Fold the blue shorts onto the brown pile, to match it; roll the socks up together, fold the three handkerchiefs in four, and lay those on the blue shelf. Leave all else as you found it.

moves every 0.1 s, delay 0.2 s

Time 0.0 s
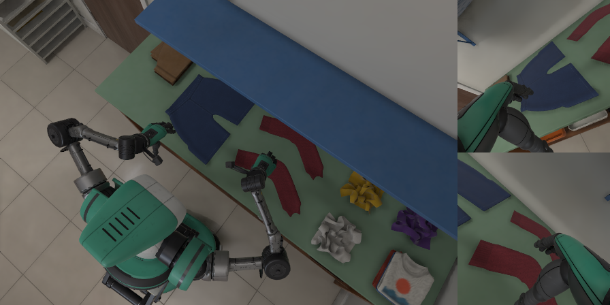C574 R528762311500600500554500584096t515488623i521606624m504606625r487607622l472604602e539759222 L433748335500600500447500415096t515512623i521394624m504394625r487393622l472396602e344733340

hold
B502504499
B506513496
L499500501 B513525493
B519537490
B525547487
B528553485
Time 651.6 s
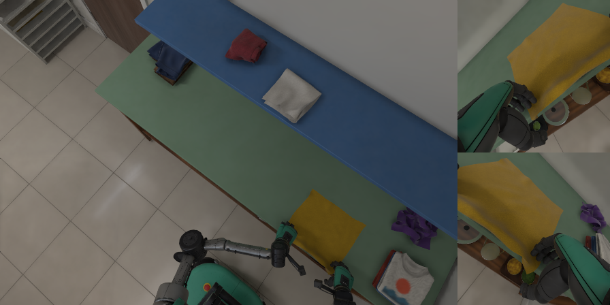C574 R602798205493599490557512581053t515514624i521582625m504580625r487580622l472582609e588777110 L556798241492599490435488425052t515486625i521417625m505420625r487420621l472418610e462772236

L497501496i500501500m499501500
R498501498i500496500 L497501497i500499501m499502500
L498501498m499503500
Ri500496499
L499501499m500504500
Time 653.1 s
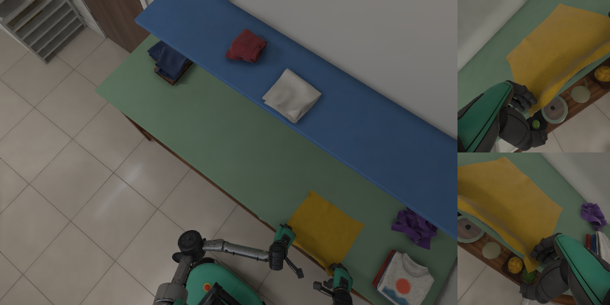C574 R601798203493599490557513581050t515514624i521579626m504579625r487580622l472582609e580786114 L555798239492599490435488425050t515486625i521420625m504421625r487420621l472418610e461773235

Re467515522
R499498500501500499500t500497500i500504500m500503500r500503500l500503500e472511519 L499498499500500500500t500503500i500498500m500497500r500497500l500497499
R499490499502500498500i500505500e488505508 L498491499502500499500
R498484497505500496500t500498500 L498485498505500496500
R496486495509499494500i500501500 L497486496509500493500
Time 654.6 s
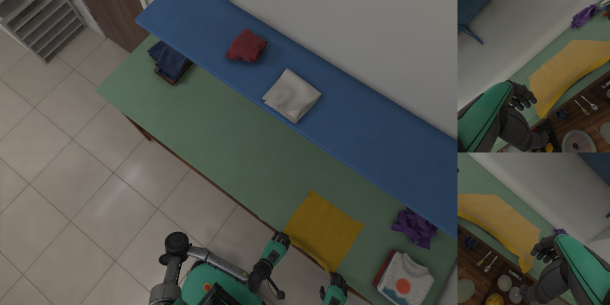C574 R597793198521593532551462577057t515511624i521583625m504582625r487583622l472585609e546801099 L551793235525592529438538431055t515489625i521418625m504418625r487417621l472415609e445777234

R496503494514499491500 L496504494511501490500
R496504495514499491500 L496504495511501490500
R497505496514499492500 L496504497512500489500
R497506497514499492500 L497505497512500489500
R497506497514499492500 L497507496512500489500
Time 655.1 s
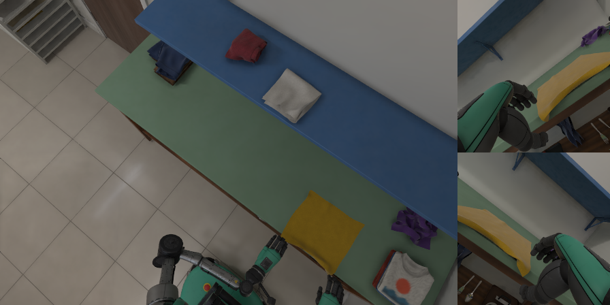C574 R595795196535576555541435564057t515511624i521583625m504582625r487583622l472585609e531797082 L549795233543576548449565443056t515489625i521418625m504418625r487417621l472415609e436780231

R497508496514499492500 L497508496512500490500
R497508496514499492500 L497508497512500489500e496504495
R497509497514499492500 L498509497512501489500e499504496
R498510498514499492500 L498510498512501489500e500505495
R498511498514499492500 L498511497512500490500e503506494
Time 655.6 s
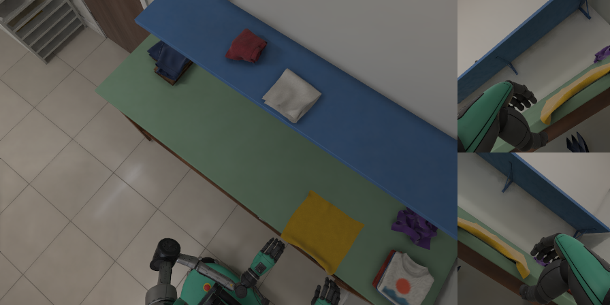C574 R594798195543554572529416546057t515511624i521583625m504582625r487583622l472585609e525794076 L548798231556554562464584460056t515489625i521418625m504418625r487417621l472415609e434782227

R498511498514499492500 L498512498512500490500
R498511498514499492500 L498512498511500489500
R498512499514499492500e509505507 L498512499511501490500
R498510500512499493500e513505507 L499511499510500491500
R499509500510499494500e512504507 L500510500509500492500
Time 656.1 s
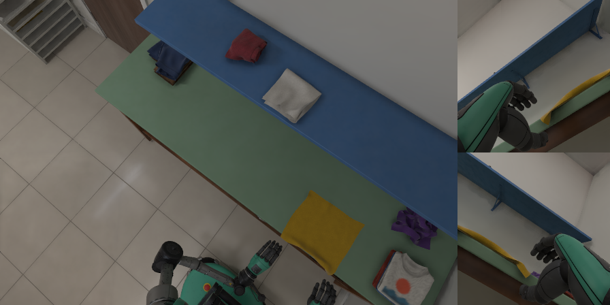C574 R593802194548531582516405527057t515511624i521583625m504582625r487583622l472585609e524794077 L547802231564531570479595477056t515489625i521418625m504418625r487417621l472415609e435785225

R500506500508499495500e510504507 L500507499507500494500
R500505500505499497500e509502504 L499504499505501496500
R500503500502500499500e505501501 L500502500
hold
R500500500500500500500 L500500500
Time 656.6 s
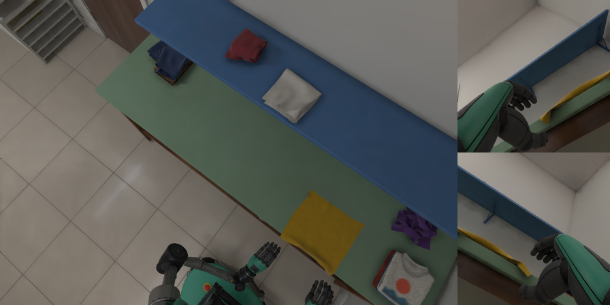C574 R593805194549515586507401513057t515511624i521583625m504582625r487583622l472585609e530796080 L547805230568514572490599490056t515489625i521418625m504418625r487417621l472415609e440788222

R500499500
hold
R502499503
R504500506
R507499509
R508499510
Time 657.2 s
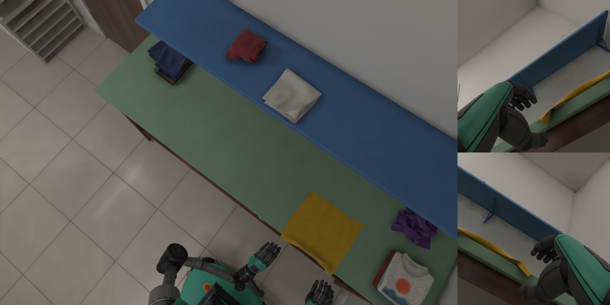C574 R594805195549514586507401512057t515511624i521583625m504582625r487583622l472585609e531796081 L547805230568514572490599490056t515489625i521418625m504418625r487417621l472415609e440788222

R509499510
R508499511
R509499511
R508499511
R508499509
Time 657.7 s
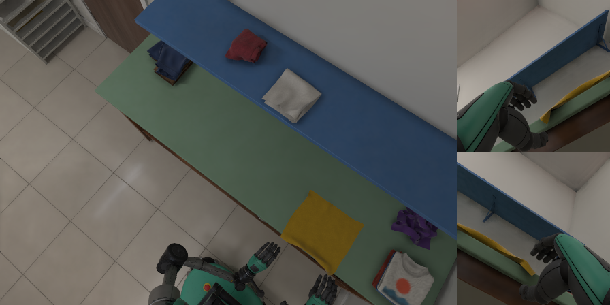C574 R599805201549514586507401512057t515511624i521583625m504582625r487583622l472585609e535799087 L547805230568515572490599490056t515489625i521418625m504418625r487417621l472415609e440788222

R506499508
R505499506
R503499504
hold
hold
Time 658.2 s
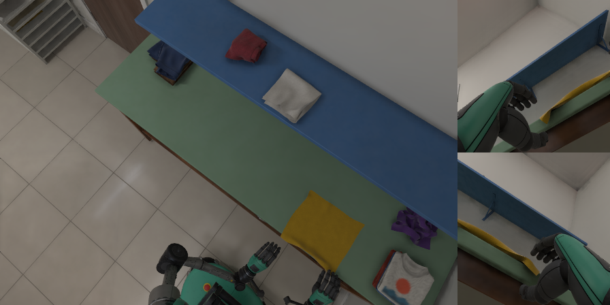C574 R602805204549514586507401512057t515511624i521583625m504582625r487583622l472585609e537800090 L547805230568515572490599490056t515489625i521418625m504418625r487417621l472415609e440788222

R500499499t500501500i500499500m500499500r500499500l500499500
R500498499t500505500i500495500m500495500r500495500l500495500
R501496499501500499500
R501495499t500505500i500495500m500495500r500495500l500495500
R500495499t500504500i500495500m500495500r500495500l500495500
R499496499t500504500i500495500m500495500r500495500l500495500
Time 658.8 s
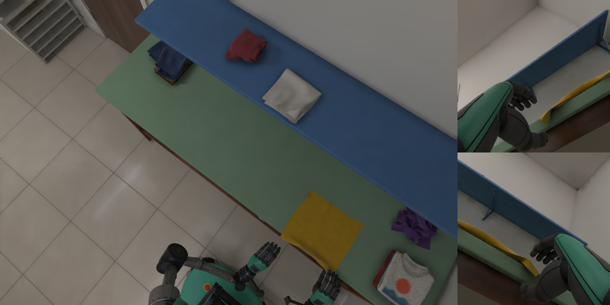C574 R602804204549514586507401512049t515515624i521579625m504579625r487579622l472581609e537800090 L547805230568515572490599490056t515489625i521418625m504418625r487417621l472415609e440788222

R500496499t500504500i500495500m500495500r500495500l500495500
R500495499t500504500i500495500m500495500r500494500l500495500
R500495500t500504500i500495500m500495500r500494500l500495500
R499496500t500504500i500495500m500495500r500494500l500495500
R500496500t500504500i500495500m500495500r500494500l500495500
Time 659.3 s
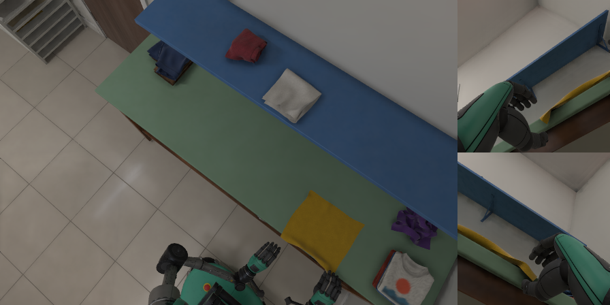C574 R602802204549513586506401512036t515521624i521571625m504571625r487572622l472573609e537799089 L547805230568515572490599490056t515489625i521418625m504418625r487417621l472415609e440788222

R500496500t500505500i500495500m500495500r500494500l500495500
R500497500t500505500i500494500m500495500r500494500l500495500
Rt500505500i500494500m500495500r500494500l501494500
Rt500505500i500494500m500495500r500494500l501494500
Rt500505500i500494500m500495500r500494500l500494500
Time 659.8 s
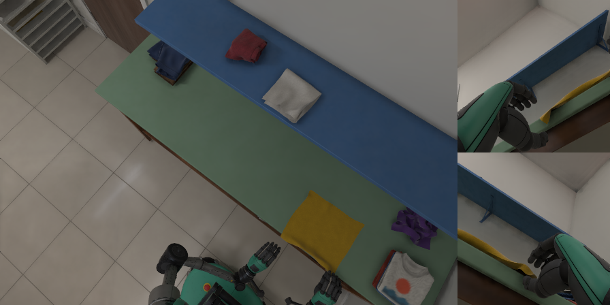C574 R602800204549513586506401512021t515527625i521563626m504563625r487562622l472565609e537799089 L547805230568515572490599490056t515489625i521418625m504418625r487417621l472415609e440788222

Rt500505500i500494500m500495500r500494500l500495500
Rt500505500i500494500m500495500r500494500l500495500
Rt500505500i500494500m500495500r500494499l500494500
Rt500505500i500493499m500495500r500494499l500494500
Rt500505500m500495500l500495500
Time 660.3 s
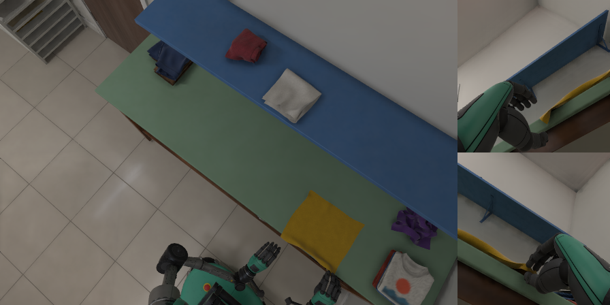C574 R602800204549513586506401512005t515534625i521554626m504555625r487552622l472556609e537799089 L547805230568515572490599490056t515489625i521418625m504418625r487417621l472415609e440788222

Rt499506500i500496499m500494500
Rt500508499
Ri499497499m500497498
Rt500513496i499493498m501496497
Rt501519493i498490496m501494496
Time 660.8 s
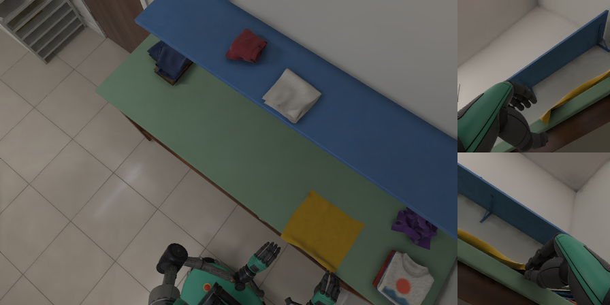C574 R602800204549513586506401512000t515537626i522549625m504550627r487547621l472550609e537799089 L547805230568515572490599490056t515489625i521418625m504418625r487417621l472415609e440788222

Rt502522491i498488495m501492496
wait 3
Rt503518493
R499499499
R498498498
R497498496
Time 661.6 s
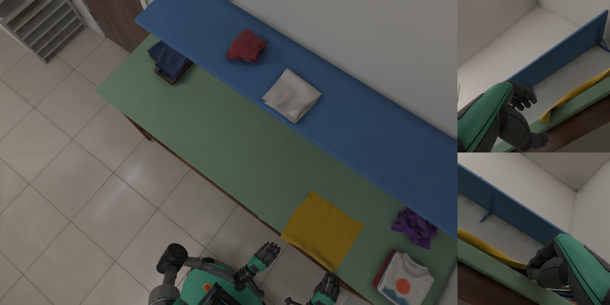C574 R602800204549513586506401512000t513542624i520548625m504548625r487547621l472549609e537799089 L547805230568515572490599490056t515489625i521418625m504418625r487417621l472415609e440788222

R496497494
R496496493
R496496493500501500500
R496497493
R495497494
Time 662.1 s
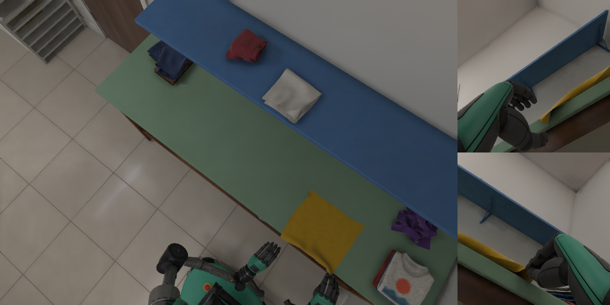C574 R600799202549513586506401512000t513542624i520548625m504548625r487547621l472549609e536799086 L547805230568515572490599490056t515489625i521418625m504418625r487417621l472415609e440788222

R496497495
R497498496
hold
R499499499
hold
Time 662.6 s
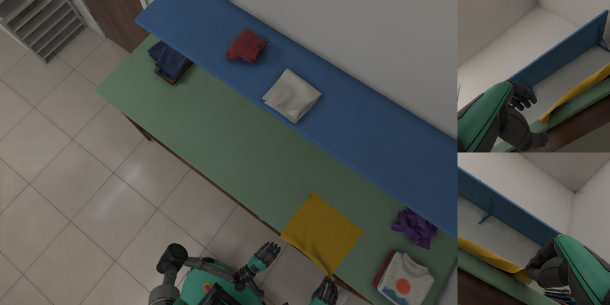C574 R598797199550514586507401512000t513542624i520548625m504548625r487547621l472549609e533798084 L547805230568515572490599490056t515489625i521418625m504418625r487417621l472415609e440788222

hold
hold
R500497500500500501500
R500494500
R500490500
R499488500
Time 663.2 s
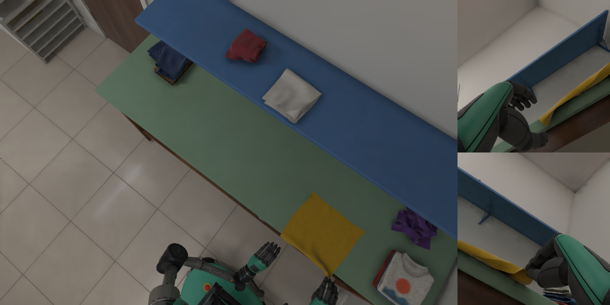C574 R598796199550514586507401512000t513542624i520548625m504548625r487547621l472549609e533798083 L547805230568515572490599490056t515489625i521418625m504418625r487417621l472415609e440788222

R499487500
R499487500499500500500
R499488500
R500490500
R500492500
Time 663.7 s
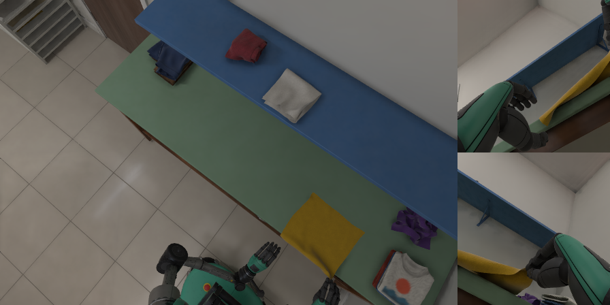C574 R598791199550515586507401513000t513542624i520548625m504548625r487547621l472549609e532797082 L547805230568515572490599490056t515489625i521418625m504418625r487417621l472415609e440788222

R500494500
hold
hold
hold
hold
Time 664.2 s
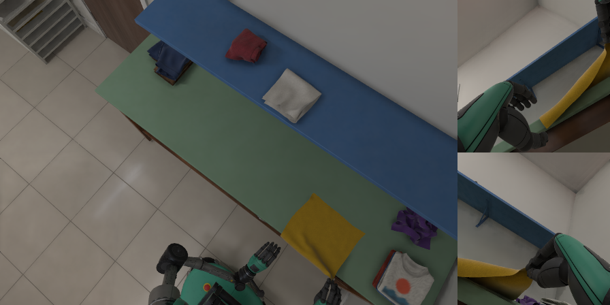C574 R597788199550515586507401513000t513542624i520548625m504548625r487547621l472549609e532797082 L547805230568515572490599490056t515489625i521418625m504418625r487417621l472415609e440788222

L502498502498499501500
L503496505496499503500
L505493508493500506500
L507492509491500508500
L508492509491500508500
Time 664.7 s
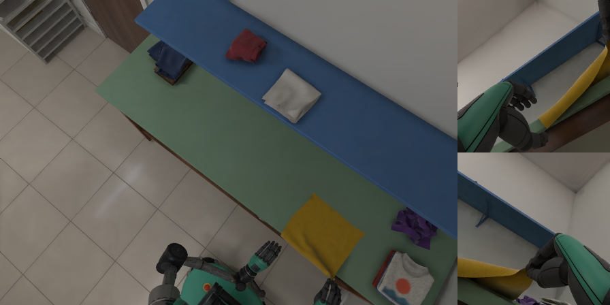C574 R597788199550515586507401513000t513542624i520548625m504548625r487547621l472549609e532797082 L548805232567519572487598486056t515489625i521418625m504418625r487417621l472415609e439787223

L507494509491500508500
L507496508490500508500
L507497508490500509500
L506498508491500509500
L506498507491500508500
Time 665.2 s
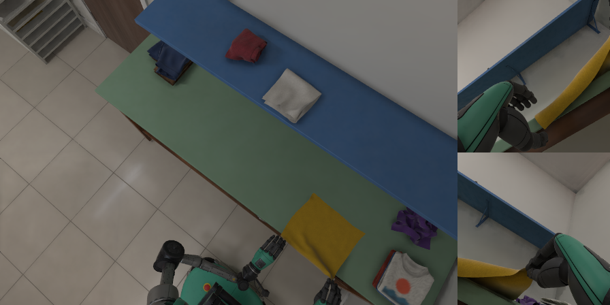C574 R597788199550515586507401513000t513542624i520548625m504548625r487547621l472549609e532797082 L552803236562541567473591469056t515489625i521418625m504418625r487417621l472415609e437785225

L506499506491500507500e502495506
L505500505493500507500
L503501504495500506500
L502501502496500504500
L501500501
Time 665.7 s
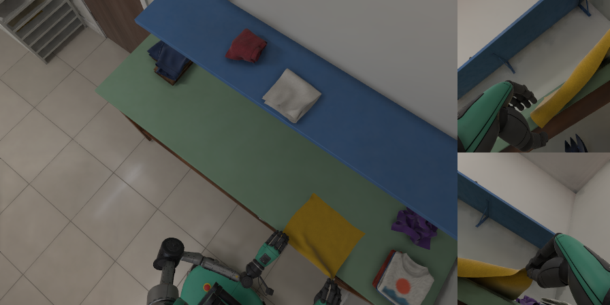C574 R597788199550515586507401513000t513542624i520548625m504548625r487547621l472549609e532797082 L555803239555558560460581457056t515489625i521418625m504418625r487417621l472415609e438783228

hold
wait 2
L500501500
L500503500
L500504500
L500504500
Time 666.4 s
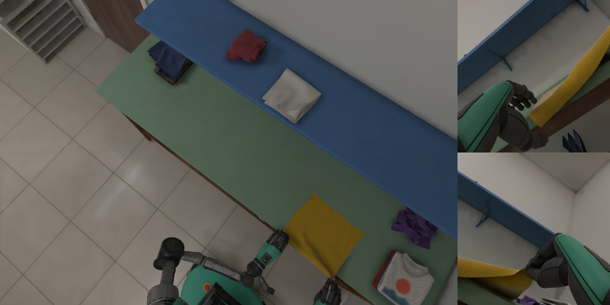C574 R597788199550515586507401513000t513542624i520548625m504548625r487547621l472549609e532797082 L555804240553561558459579455056t515489625i521418625m504418625r487417621l472415609e438782228

L500504500
L500504500
L500504500
L500504500
L500505500
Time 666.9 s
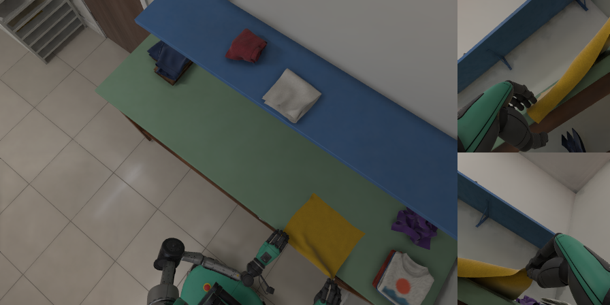C574 R597788199550515586507401513000t513542624i520548625m504548625r487547621l472549609e532797082 L555806240554561558459579455056t515489625i521418625m504418625r487417621l472415609e438783228

L500505500
L500499500m501500500
hold
hold
hold
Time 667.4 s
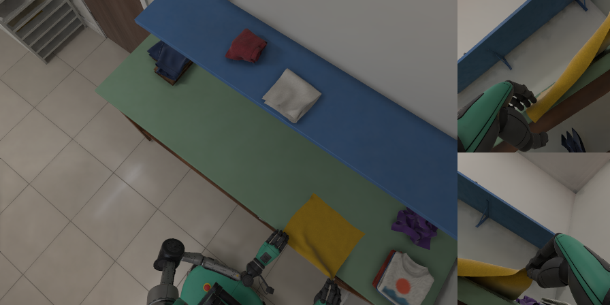C574 R597788199550515586507401513000t513542624i520548625m504548625r487547621l472549609e532797082 L555807240554561558459579455057t515489625i521417625m504417625r487417621l472415609e438783227

hold
hold
hold
hold
hold
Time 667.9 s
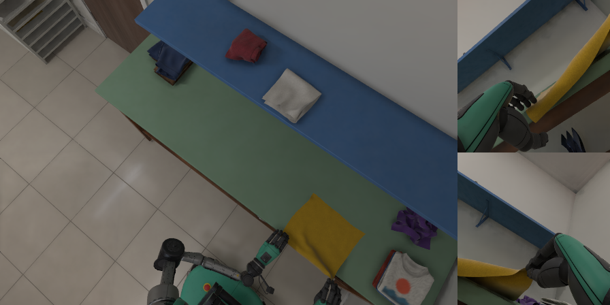C574 R597788199550515586507401513000t513542624i520548625m504548625r487547621l472549609e532797082 L555807240554561558459579455057t515489625i521418625m504417625r487417621l472415609e438783228

hold
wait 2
L500501500
L501501501
L501501502
L502501503
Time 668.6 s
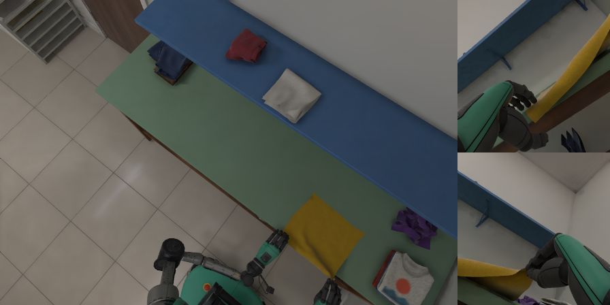C574 R597788199550515586507401513000t513542624i520548625m504548625r487547621l472549609e532797082 L555807240554561558459579455057t515489625i521417625m504417625r487417621l472415609e438783227

L502501503m499501500
L503501503
L503501504
L503501504
L503501504m500500501
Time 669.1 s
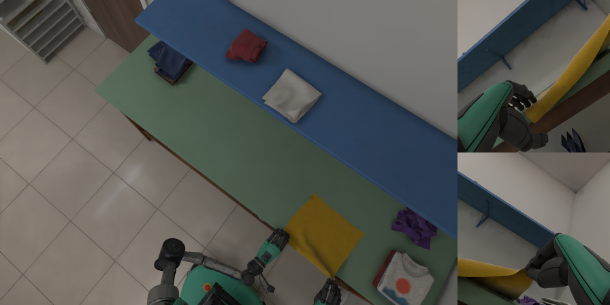C574 R597788199550515586507401513000t513542624i520548625m504548625r487547621l472549609e532797082 L556807241554561558459579455057t515489625i521417625m504417625r487417621l472415609e439783228

L503501504
hold
L502501503
Li500501500
Lm501502500
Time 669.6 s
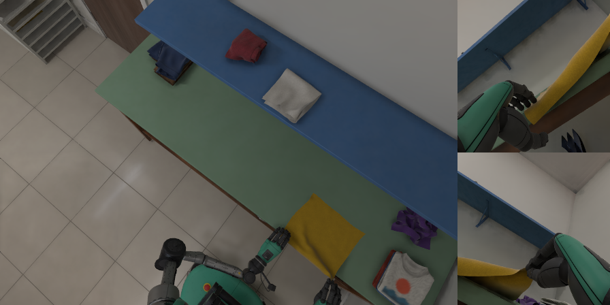C574 R597788199550515586507401513000t513542624i520548625m504548625r487547621l472549609e532797082 L557807242554561558459579455057t515489625i521417625m504417626r487417621l472415609e439783228

hold
hold
Li499502500
hold
hold
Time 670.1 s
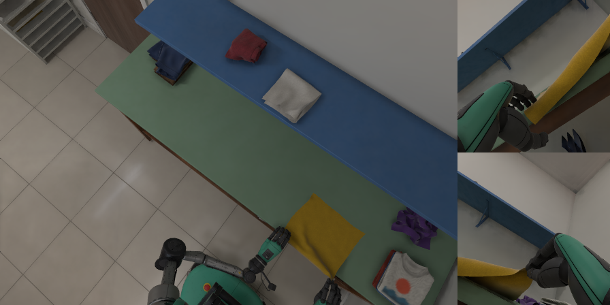C574 R597788199550515586507401513000t513542624i520548625m504548625r487547621l472549609e532797082 L557807243554561558459579455057t515489625i521417625m504417626r487417621l472415609e440783228

hold
L499498498m500502500
R500499500 L498494496
L496491495i500502500
R500498500 L495489493i501500500m499500500
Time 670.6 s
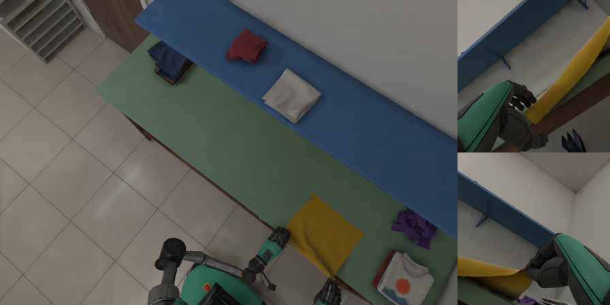C574 R597788199550515586507401513000t513542624i520548625m504548625r487547621l472549609e532797082 L557806242553561558459579455056t515489625i520418625m504418626r487417621l472415609e439783228

R500498499 L494493492503500497500i501499500m500499500
R500497498 L495498490506500494500
R500498496 L496502489509500492500
R500497495 L497502488509501491500e502505495
R499497494 L497502487509501492500e504504496
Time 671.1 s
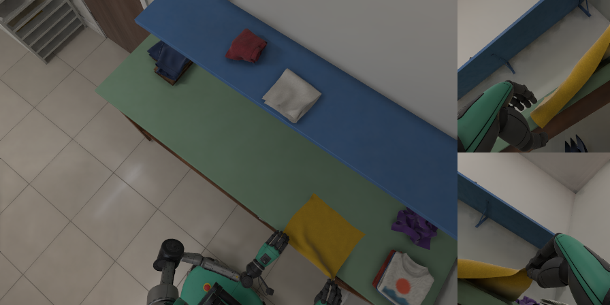C574 R597787199550515586507401513000t513542624i520548625m504548625r487547621l472549609e532797082 L555803239557555561463583459056t515489625i521418625m504418626r487417621l472415609e437784227

R499496494 L498501487509500492500
R500495493 L499501487509500492500
R500494492 L500502488509500492500
R500493490 L501503489508500492500
R500492489501500499500 L502504489508500492500
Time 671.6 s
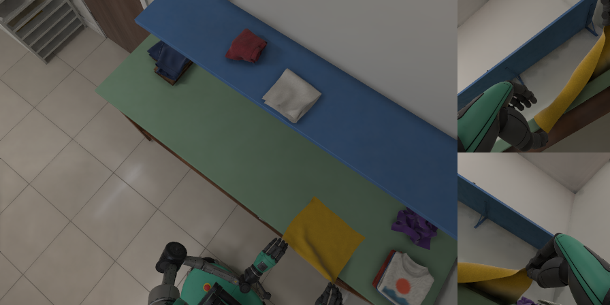C574 R597785195550515586507401513000t513542624i520548625m504548625r487547621l472549609e531796079 L554803232564535568476594474056t515489625i521418625m504418626r487417621l472415609e439786224

R500490489 L503504489508500493500
R500491490 L503504491507500494500
R500492492 L502503493505500495500
R500495494 L501502495503500497500
hold
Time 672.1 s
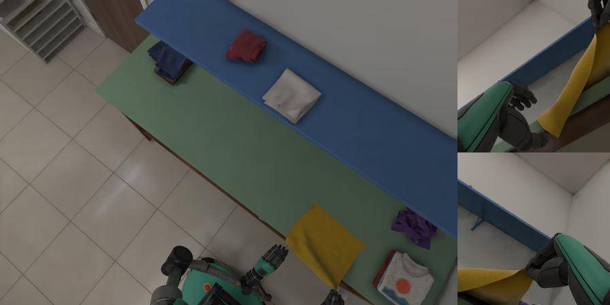C574 R597781190550514586507401512000t513542624i520548625m504548625r487547621l472549609e530793074 L555804227567517572488598487056t515489625i521418625m504418626r487417621l472415609e445790220

R500499499
hold
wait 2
L501495500498500502500t500497500i500502500m500502500r500503500l500503500
L501490500495500504500t500496500
R500500500 L501484500491499508500t500498500r500502500
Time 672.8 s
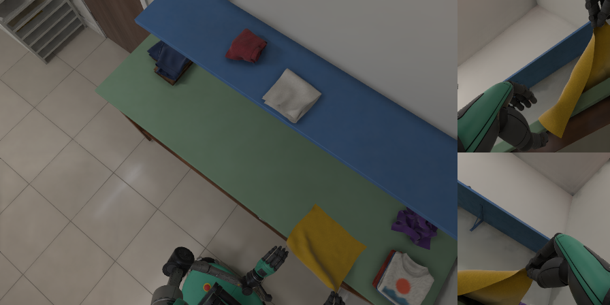C574 R597780189550514586506401512000t513542624i520548625m504548625r487547621l472549609e530792073 L555805226568515572490599489056t515489625i521418625m504418626r487417621l472415609e446791219

L500480500489499510500t500495500i500503500m500502500
R500501500 L500479500488499511500t499500500i500501500m500501500e491494508
L501481500488499511500t500501500
R501502501 L502484501488500511500t500502500
R501502501 L502486501488500511500
